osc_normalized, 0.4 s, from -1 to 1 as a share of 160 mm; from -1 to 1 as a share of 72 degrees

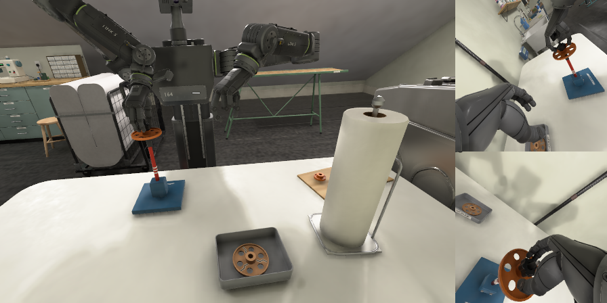R 417 -86 281, -2 0 -100, 98 -21 -2, 39, tips 12 14 104, 20 65 105, 5 65 106, -8 34 52, -18 33 48. L 500 162 323, 0 0 -100, -49 87 0, 38, tips 13 -14 105, 20 -64 106, 5 -64 105, -9 -34 56, -18 -32 50. Base. Camera 1041 133 487, -89 4 -45, 7 100 -4

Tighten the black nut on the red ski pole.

[-0.002, -0.013, 0.001, -0.001, 0.001, 0.649, 0.04, 0.000, 0.000, 0.000, 0.000, 0.000, 0.000, 0.000, 0.000, 0.000, 0.000, 0.000, 0.008, 0.001, -0.002, 0.010, 0.002, -0.006, 0.000, 0.000, 0.000, 0.000, 0.05, 0.000, 0.000, 0.000, 0.000, 0.000, 0.000, 0.000, 0.000, 0.000, 0.000, 0.000, 0.000, 0.000, 0.000, 0.000, 0.000, 0.000, 0.000]
